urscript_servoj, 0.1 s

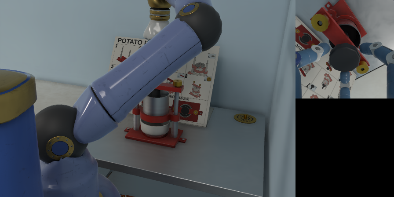R joints -114 -57 -81 86 -57 100 -75, 503 -131 235, 0 0 -100, -18 98 0, 56, tips 0 -36 146, 31 18 146, -31 19 146. Torso joints 542. Base. Camera -443 -235 510, 92 13 -37, 15 -99 3
servoj([-1.9888, -0.9925, -1.4077, 1.5017, -0.9964, 1.7471, -1.3048])
rq_move(154)
set_thumb([0.000, -0.036, 0.146])
set_index([0.031, 0.018, 0.146])
set_middle([-0.031, 0.019, 0.146])
set_torso([0.542])
set_base([0.000, 0.000, 0.0000])

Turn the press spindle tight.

servoj([-1.9888, -0.9884, -1.4126, 1.4998, -0.9931, 1.7444, -1.2658])
rq_move(156)
set_thumb([0.000, -0.034, 0.146])
set_index([0.029, 0.017, 0.146])
set_middle([-0.029, 0.017, 0.146])
set_base([0.000, 0.000, 0.0001])
